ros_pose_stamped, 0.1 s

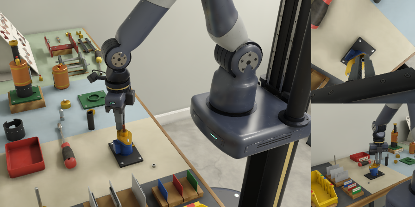R 430 -32 947, 0 0 -100, -55 -83 0, 9. Base. Camera 667 758 1519, -35 -78 -52, -91 40 0
pose: {position: {x: 0.4302, y: -0.0321, z: 0.9468}, orientation: {x: -0.957, y: 0.290, z: 0.000, w: 0.002}}
gripper: {position: 0.0092}
base: {forward: 0.0000, left: 0.0000, turn_left: 0.000}

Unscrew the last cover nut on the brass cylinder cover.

pose: {position: {x: 0.4297, y: -0.0323, z: 0.9462}, orientation: {x: -0.998, y: 0.063, z: 0.005, w: 0.002}}
gripper: {position: 0.0002}
base: {forward: -0.0001, left: 0.0000, turn_left: 0.000}
